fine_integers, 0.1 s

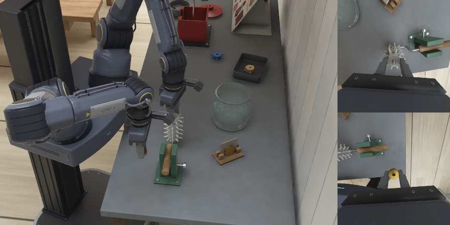R 358 -182 216, 0 0 -100, 28 -96 0, 27. L 353 62 160, 0 0 -100, 0 -100 0, 36. Base. Camera 855 -1061 1250, -31 68 -66, 91 41 -1
35846,-18186,21553,-31079,-4459,16,2687,35298,6243,15969,31369,-15,11,3617,0,0,0

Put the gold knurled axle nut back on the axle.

35848,-18186,21569,-31080,-4459,16,1388,35251,6223,15656,31351,-21,18,5217,-1,2,-2
